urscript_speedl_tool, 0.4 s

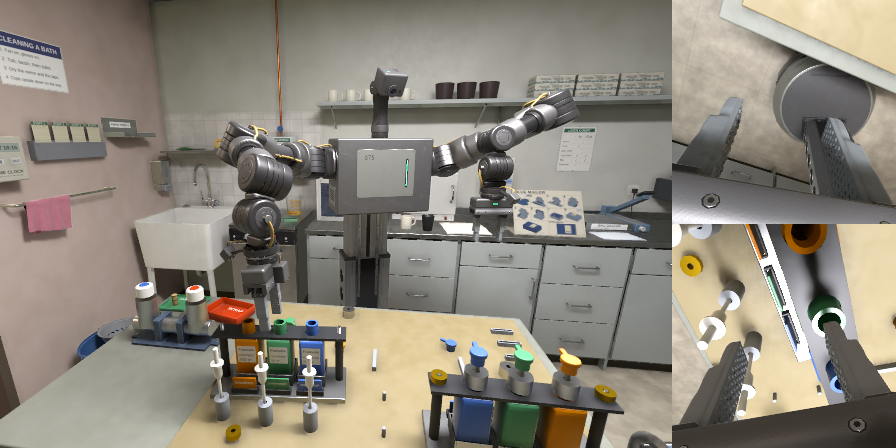R -135 352 609, 9 100 -3, 16 2 99, 58. L 462 291 965, 0 100 0, -100 0 -2, 60. Base. Camera 553, 0 25 97, 100 0 0

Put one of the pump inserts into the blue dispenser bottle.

speedl(in_tool([0.021, -0.161, 0.012, 0.03, -0.38, 0.42]), a=5) # right
rq_move(176) # right
speedl(in_tool([0.000, 0.000, 0.000, 0.00, 0.00, 0.00]), a=5) # left
rq_move(116) # left
set_base([0.000, 0.000, 0.000])
